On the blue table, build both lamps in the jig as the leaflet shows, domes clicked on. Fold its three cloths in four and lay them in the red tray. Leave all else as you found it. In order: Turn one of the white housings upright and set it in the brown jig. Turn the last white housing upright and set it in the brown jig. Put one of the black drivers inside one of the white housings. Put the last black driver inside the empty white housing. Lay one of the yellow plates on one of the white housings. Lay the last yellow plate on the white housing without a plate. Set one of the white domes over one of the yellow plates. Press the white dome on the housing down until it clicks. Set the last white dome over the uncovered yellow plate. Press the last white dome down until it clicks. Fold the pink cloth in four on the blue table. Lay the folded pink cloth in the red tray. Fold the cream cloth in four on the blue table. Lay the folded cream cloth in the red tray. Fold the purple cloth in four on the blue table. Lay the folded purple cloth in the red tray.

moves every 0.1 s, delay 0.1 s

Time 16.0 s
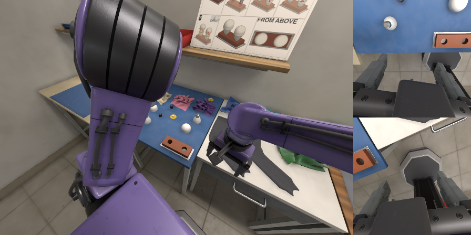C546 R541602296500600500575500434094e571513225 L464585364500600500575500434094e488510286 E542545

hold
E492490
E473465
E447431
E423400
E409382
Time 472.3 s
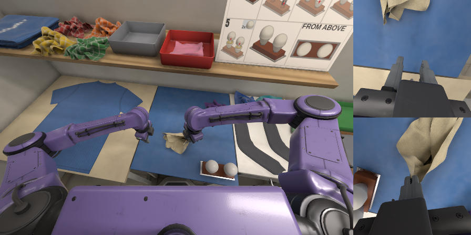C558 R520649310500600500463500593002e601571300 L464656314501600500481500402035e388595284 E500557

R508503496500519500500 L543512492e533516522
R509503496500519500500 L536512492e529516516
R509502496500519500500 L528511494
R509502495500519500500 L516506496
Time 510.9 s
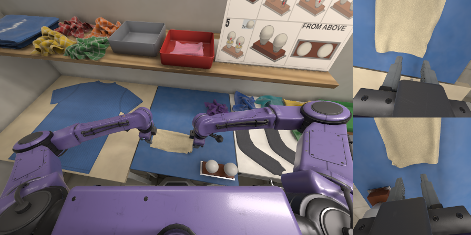C558 R529657309500600500518500598034e606573297 L464657315500600500491500400039e387596282 E500557

R544496526500507499500e527498475 L517497500500482500500
R546497529500508499500e527498474 L518496500501481500500
R547498530500508499500e522501476 L519496500500481500500
R546501531500508500500 L519497499500481500500
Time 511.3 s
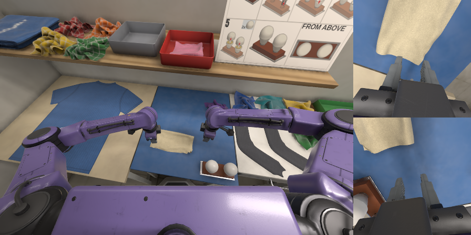C558 R546656320500600500527500596034e617572286 L471656315500600500515500401039e392596287 E500557

R545502532500509500500 L519497500500481500500e515503512
R545503533500509500500 L519496500500480500500e515501512
R545503532500510499500 L518497500500480500500e515502511
R545504532500510499500 L518497500500481500500
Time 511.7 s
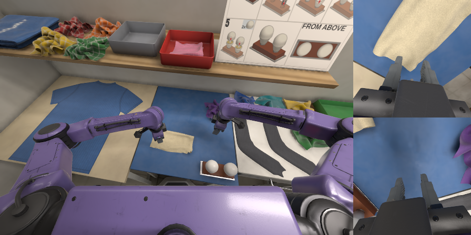C558 R562657331500600499538500593034e621572280 L477655315500600500539500408039e397596292 E500557

R543504532500510500500 L519498499500481500500
R540504530501509500500 L521498499500481500500
R536503526501508500500 L523500499500481500500e519501512
R529502520501506499500 L524501500500481500500e521503511
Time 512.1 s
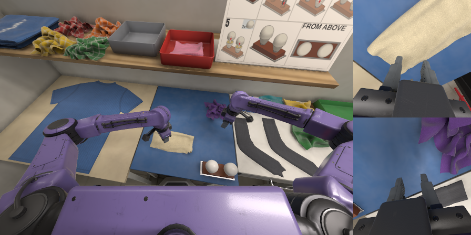C558 R576658342500600500548500588034e622573279 L485654315500600500559500419039e403596296 E500557

R521501515500504500500 L526503499500481500500e523504511
R511501509 L526503499501480500500e524502511
R504500504500501500500 L527504499501481500500e524502510
L527503499501481499500
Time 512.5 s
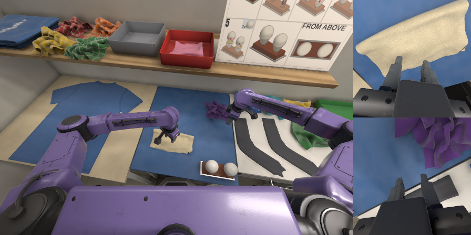C558 R582659346500600499551501586034e622573279 L493655315499600500574501433039e410597299 E500557

L527504499500481499500
L527503498500480499500
R500500500 L527503499500481500500e526502507
L528504499500481500500
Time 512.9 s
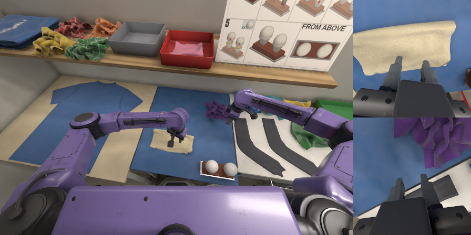C558 R582659346500600500552500586034e622573279 L502657315500600500588500453039e418597302 E500557

L529507498500482500500
L530510497500484499500
L530512497500487499500e528508501
L526512498500490499500e525509499
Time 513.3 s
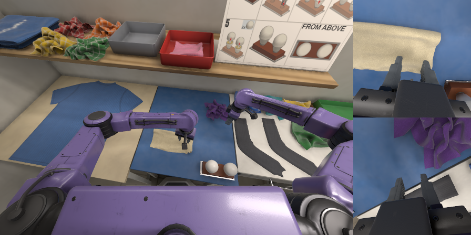C558 R582659346500600500552500586034e622573279 L514660314500600500597500474039e431598305 E500557

L521511498500493500500e520508498
L512506499
L505503499
hold
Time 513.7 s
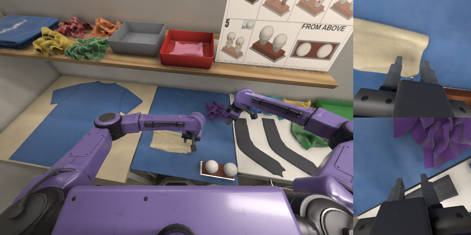C558 R582659346500600500552500586034e622573279 L519663314499600500598501481039e436600304 E500557

hold
L501507500501500501500
L502514500
L502519499501499502500
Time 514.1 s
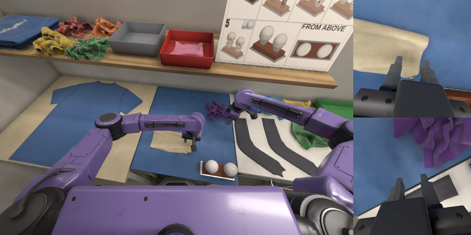C558 R582659346500600500552500586034e622573279 L520665314499600500598501480039e438601304 E500557

L500518500e503510496
L499515500
L499512500
L500509500
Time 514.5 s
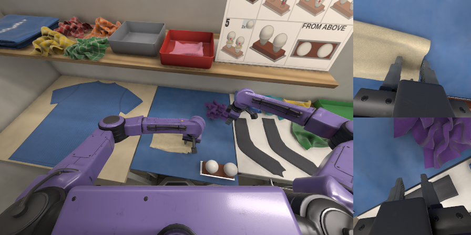C558 R582659346500600500551500586034e622573279 L520670314497600501598503481039e438603303 E500557

L500508500
L501506500
L500505500500501500494
L499504500
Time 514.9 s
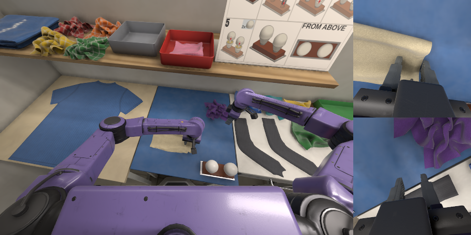C558 R582659346500600500552500586034e622573280 L520672314498600501598502481033e439604303 E500557

L497504500500500500495
L496504500
L494504501500499500494
L494504501
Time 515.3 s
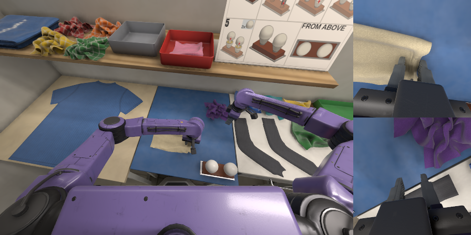C558 R582659346500600500552500586034e622573280 L519672314499600501598502481022e438604303 E500557

L494504501
hold
hold
hold
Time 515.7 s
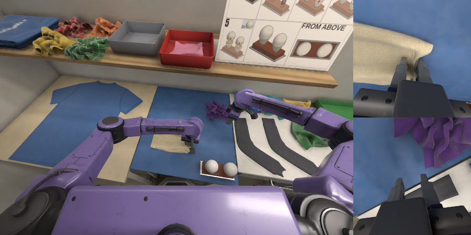C558 R582659346500600500551500586034e622573280 L518672314499600501598502481022e437604303 E500557

L496504501499500501496
L495504501
L494504501500500501496
L494504501
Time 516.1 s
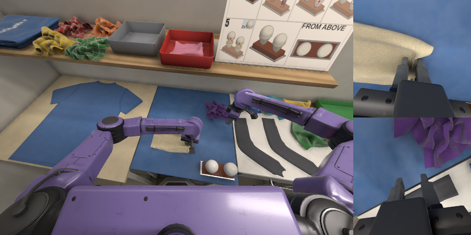C558 R582659346500600500552500586034e622573280 L518672314498600501598502481014e437604303 E500557

L494504501500500500496e496505497
L494504501
L494504501500500500497
L494504501
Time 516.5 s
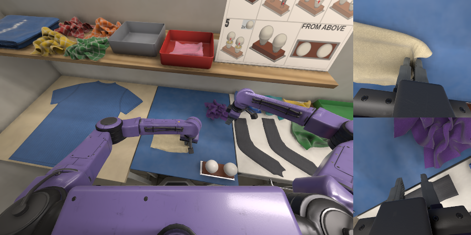C558 R582659346500600500552500586034e622573280 L516673315499600501598502481006e435605302 E500557

L496504500500500501497
hold
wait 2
L497501501499500500500
L496497501499500498506
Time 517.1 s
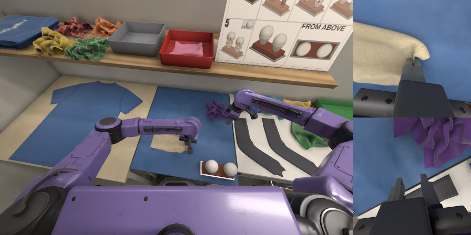C558 R582659346500600500551500586034e622573280 L516673315498600502598502481003e435604302 E500557

L494491501499500497500
L493484501499500495500
L491478501499500494500e478494500
L489476502498500493500e473495498
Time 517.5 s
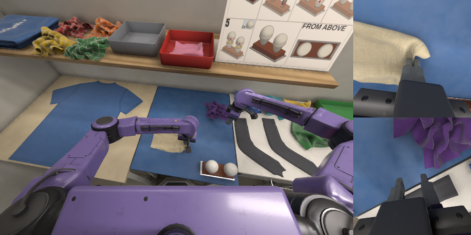C558 R582659346500600500551500586034e622573279 L514669315503600500598498481003e429603302 E500557

L487474502498500492500e471494497
L485476503498500492500e471494496
L483479503498500491500e469495493
L481483504498500491500e467498490
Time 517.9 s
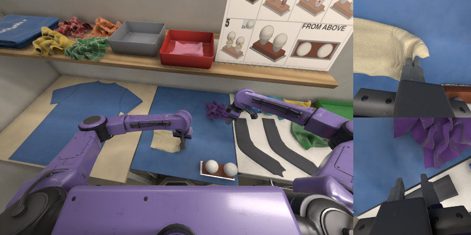C558 R582659346500600500552500586034e622573279 L510661315511599499598489481003e421601302 E500557

L479487504498500490500e465500486
L477489504498500490500e465500484
L476491504498500490500e465500482
L476491504498500490500e467499481
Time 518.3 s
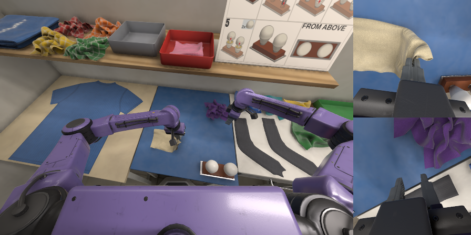C558 R582659346500600500552500586034e622573279 L502655317524597496595476481003e406601296 E500557

L477491505498500490500e469500480
L478492505498500490500
L479497504498500490500
L481501503498500490500
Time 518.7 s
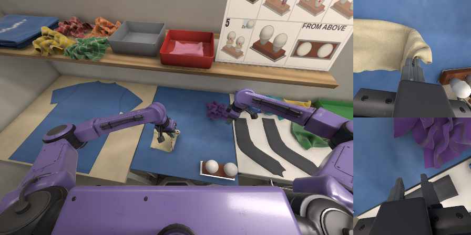C558 R582659346500600500551500586034e622573279 L495652318534594494592465482003e398600290 E500557

L483504503498500490500
L484506503497500490500
L484507504498500490500
L485507503498500490500
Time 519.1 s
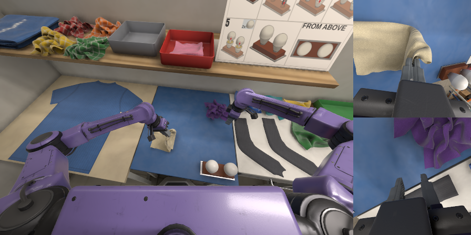C558 R582659346500600500552500586034e622573279 L488653320547588491586452483003e389600281 E500557

L485507503498500490500e487504480
L485507503498500490500e489504481
L484507503498500489500e490504482
L485507503498500489500
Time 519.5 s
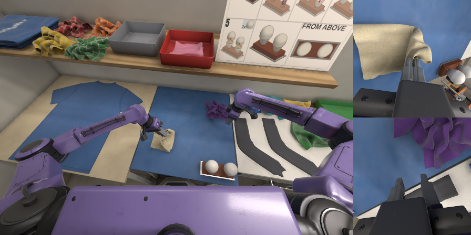C558 R582659346500600500552500586034e622573279 L482656321557581490580442484003e384602275 E500557

L485509503498500490500
L487511503498500490500
L488513502498500490500
L489514502498500490500
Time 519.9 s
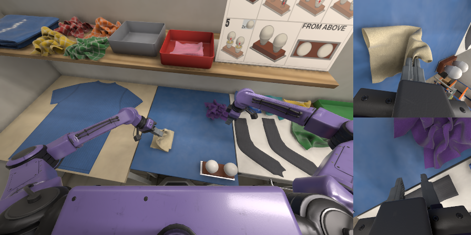C558 R582659346500600500551500586034e622573279 L477659322567573488572432486003e382603270 E500557

L489514502498500490500
L489514502498500490500
L490513502498500491500
L491511502498500492500
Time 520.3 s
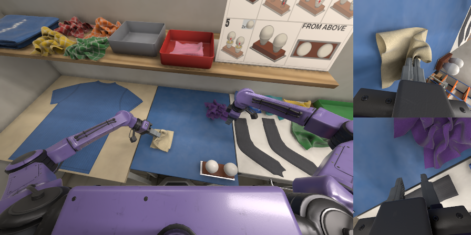C558 R582659346500600500552500586034e622573279 L473664323576564486563423488003e382605267 E500557

L493509501499500494500
L495506501499500495500
hold
L499501500
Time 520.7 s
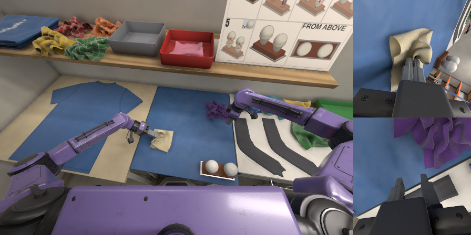C558 R582659346500600500552500586034e622573279 L471667323580558485557418489003e382607266 E500557

hold
hold
L498501500500500500490
L497500501500500500527
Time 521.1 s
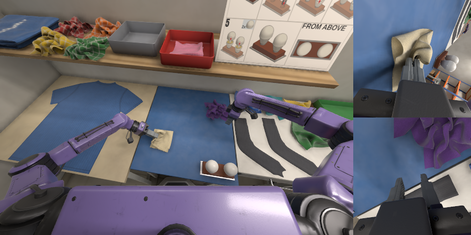C558 R582659346500600500552500586034e622573279 L471667323581557485556418489003e382607266 E500557

L498497500e500501497
L501492500500500500530
L501490499
L496493500500500501511
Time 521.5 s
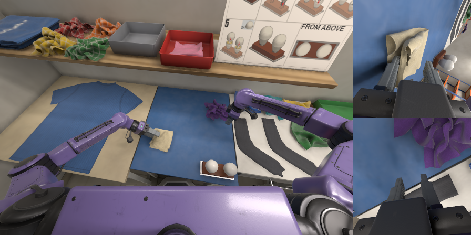C558 R582659346500600500552500586034e622573280 L470665323581557485556418489050e382607266 E500557

L493491502501500505500
L489492503502500510500
L486492503503500514500
L484494503503500516500
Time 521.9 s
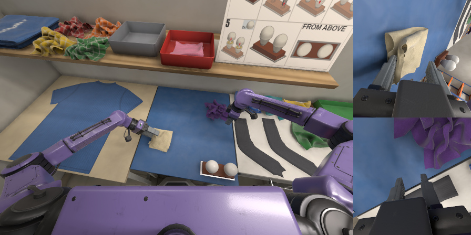C558 R582659346500600500551500586034e622573279 L468662324575565486563424487060e380603266 E500557

L482496503503500517500
L482497504503500518500e496489503
L487499502503500513500
hold
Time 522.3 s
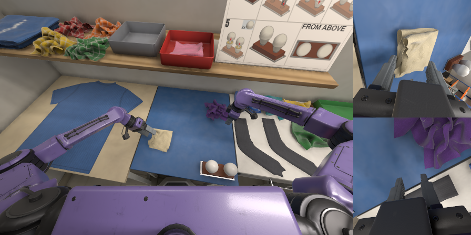C558 R582659346500600500552500586034e622573279 L462661325562578488576437485060e378599266 E500557

hold
hold
L500499501500500502490
L500499500501500504500
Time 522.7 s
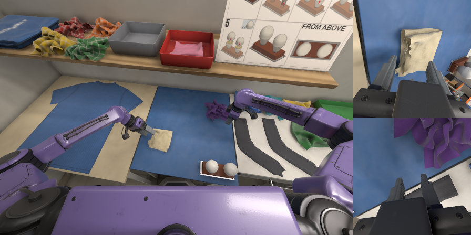C558 R582659346500600500552500586034e622573279 L461661325559580489578440484060e378598267 E500557

L501498500501500508500
L502498498502500511500
L503497498502500513500
L503497498503500515500
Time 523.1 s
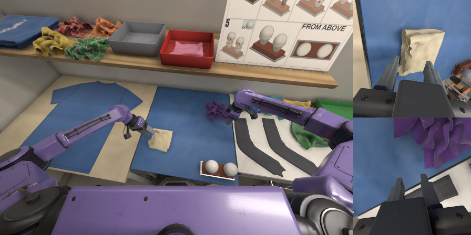C558 R582659346500600500552500586034e622573279 L462661325551585491584448484050e378597268 E500557

L503497499503500516500
L503498499503500517493
L503500499503500517500e511503516
L504501498503500517500
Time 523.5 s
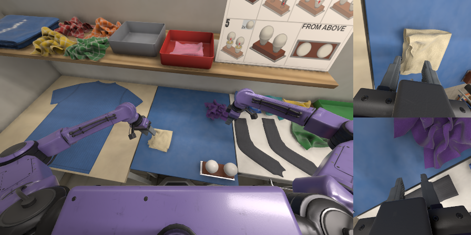C558 R582659346500600500552500586034e622573279 L463660324534594494592466482043e380596273 E500557

L505503498504500517500
L505504498504500517500
L505505499503500515500
L504504499503500513500
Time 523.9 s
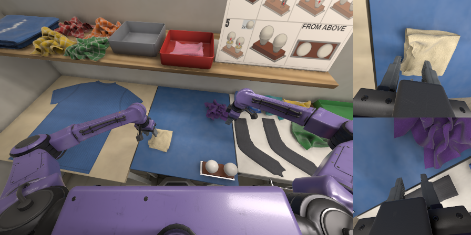C558 R582659346500600500552500586034e622573279 L464661323511599499598489481043e387597281 E500557

L503503500502500510500
L502502499502500508500
hold
L501500499500500502500
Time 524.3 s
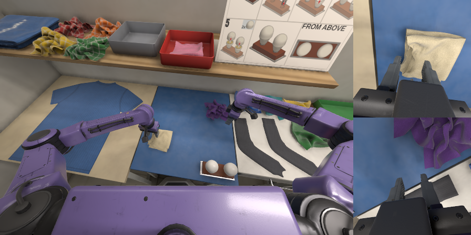C558 R582659346500600500552500586034e622573279 L465662323501600501598499481043e390597285 E500557

hold
hold
L500500500
L500501500
L500508502499500498500e500507496
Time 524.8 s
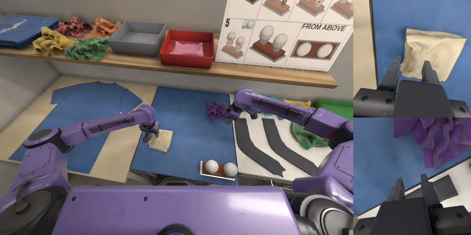C558 R582659346500600500552500586034e622573279 L465662323500600501598500481043e391597285 E500557

L500516503498500496500
L500520503498500496500
L499519502
L500516500
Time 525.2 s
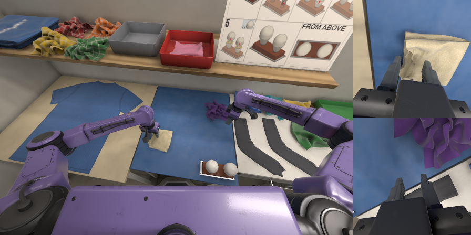C558 R582659346500600500552500586034e622573279 L466667324504600499598496481043e391600284 E500557

L500513500
L500511500
L500508500
L500507500
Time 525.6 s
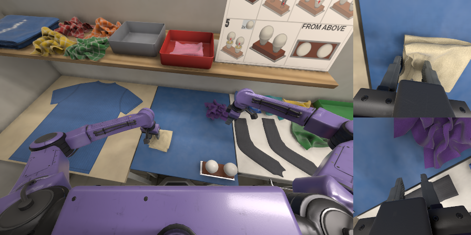C558 R582659346500600500552500586034e622573279 L465672324504600498598495481043e392602284 E500557

L500505500500500500495
L501503500
L502503499500500500494e501505498
L503503499
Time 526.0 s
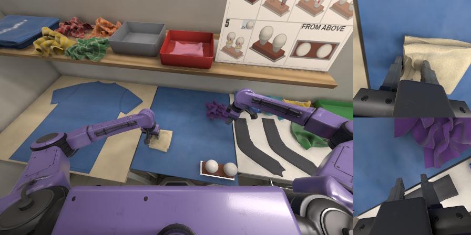C558 R582659346500600500552500586034e622573280 L466673325504600499598495481033e392602284 E500557

L503503499500500500494
L504503499
L503503499500500500494
L504503499
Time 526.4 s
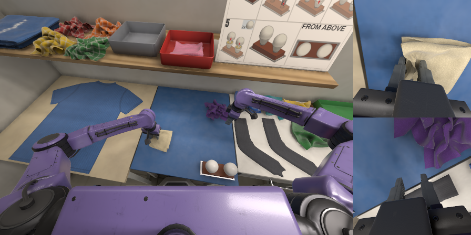C558 R582659346500600500551500586034e622573280 L467673324505600499598495481022e392603284 E500557

L503503498
hold
hold
hold
hold
